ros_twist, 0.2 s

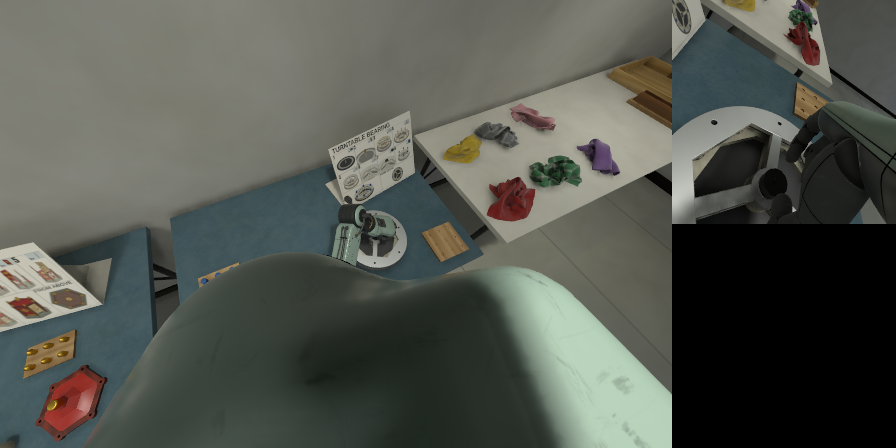R 346 -355 855, 0 0 -100, -29 -96 0, 24, tips 18 27 129, 23 87 130, 8 53 81, -14 49 72. Base. Camera 86 -30 1678, 41 -22 -89, -47 -88 0

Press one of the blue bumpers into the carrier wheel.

twist: {linear: {x: 0.001, y: 0.000, z: 0.073}, angular: {x: 0.00, y: 0.00, z: 0.00}}
gripper: {position: 0.024}
thumb: {thumb_x: 0.005, thumb_y: 0.000, thumb_z: 0.000}
index: {index_x: -0.002, index_y: -0.006, index_z: 0.000}
middle: {middle_x: -0.003, middle_y: -0.005, middle_z: 0.020}
ring: {ring_x: -0.002, ring_y: -0.002, ring_z: 0.015}
cmd_vel: {linear: {x: 0.000, y: 0.000}, angular: {z: 0.00}}
